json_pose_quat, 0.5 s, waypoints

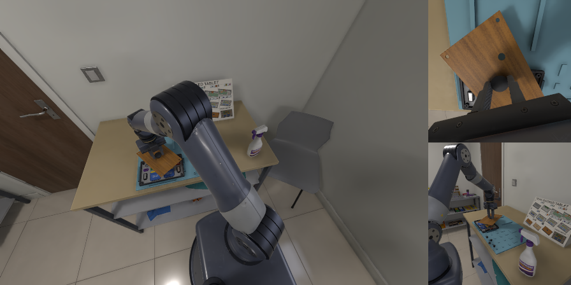R 487 300 74, 0 0 -100, 36 -93 0, 32. Base. Camera 15 136 675, 61 -16 -77, -25 -97 0
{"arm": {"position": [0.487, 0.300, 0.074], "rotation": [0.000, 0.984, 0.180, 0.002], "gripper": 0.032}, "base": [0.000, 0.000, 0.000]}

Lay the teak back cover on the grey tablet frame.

{"arm": {"position": [0.447, 0.297, 0.065], "rotation": [-0.001, 0.852, 0.524, 0.000], "gripper": 0.023}}
